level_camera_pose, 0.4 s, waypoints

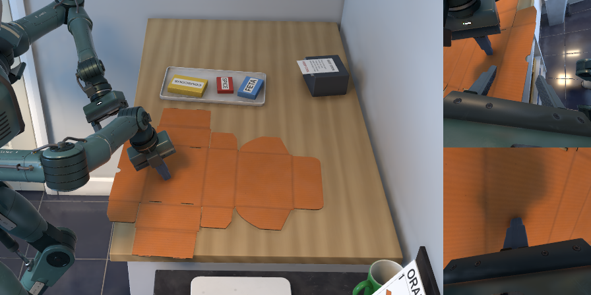R -115 1170 1301, 35 93 11, 89 -36 29, 0. L -247 1133 1397, 39 61 -69, -83 56 1, 76. Base. Camera 1187, 2 64 77, 100 -3 0
R471792575535593511589464529000 L438783599539561431417556501076 B500500500

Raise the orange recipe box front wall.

R467793577533594511589465529000
